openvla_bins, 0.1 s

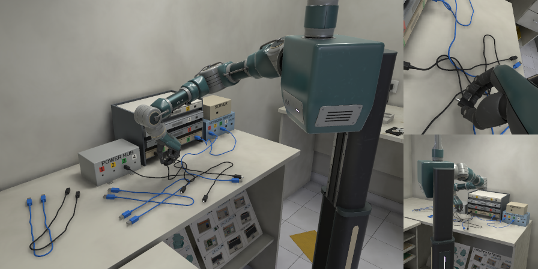R -137 99 1219, -22 87 44, 87 -2 48, 7, tips 16 37 124, 23 59 125, 6 59 125, -10 43 56, -22 41 51. Base. Camera 639, -1 -92 -38

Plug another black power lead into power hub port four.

117 132 129 128 114 123 0 128 128 128 129 127 128 128 128 128 128 128 128 128 128 128 128 128 128
